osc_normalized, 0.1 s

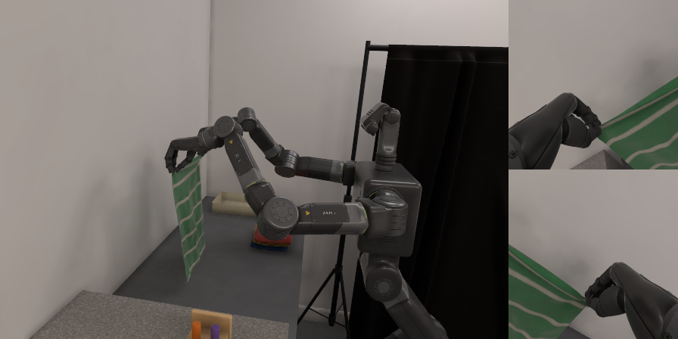R 672 -76 460, 40 0 -92, 92 0 40, 0, tips 14 38 125, 22 49 125, 4 48 125, -13 47 122, -28 49 110. L 672 185 461, 40 -1 -92, -92 0 -40, 0, tips 16 -39 124, 21 -52 126, 7 -50 127, -13 -47 122, -28 -49 109. Base. Camera 258 1221 760, 15 -96 -26, -98 -17 6

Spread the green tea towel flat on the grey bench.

[0.032, 0.000, 0.025, -0.002, -0.005, 0.001, 1.00, 0.000, 0.000, 0.000, 0.000, 0.000, 0.000, 0.000, 0.000, 0.000, 0.000, 0.000, 0.000, 0.000, 0.000, 0.000, 0.031, -0.002, 0.027, 0.000, -0.010, 0.000, 1.00, 0.000, 0.000, 0.000, 0.000, 0.000, 0.000, 0.000, 0.000, 0.000, 0.000, 0.000, 0.000, 0.000, 0.000, 0.000, 0.000, 0.000, 0.000]
